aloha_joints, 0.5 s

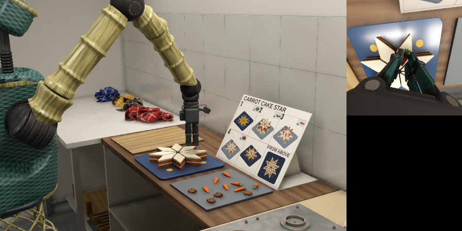R joints 144 12 12 108 -26 -41 50, 717 -205 97, 0 -1 -100, -45 -89 1, 15. Torso joints 591. Base. Camera -271 -1744 677, 49 84 -25, 86 -51 -4
[2.512, 0.209, 0.209, 1.880, -0.458, -0.720, 0.876, 0.13, 0.591, 0.000, 0.000, 0.000]

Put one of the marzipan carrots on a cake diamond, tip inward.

[2.496, 0.206, 0.204, 1.882, -0.461, -0.694, 0.877, 0.12, 0.590, 0.000, 0.000, 0.000]
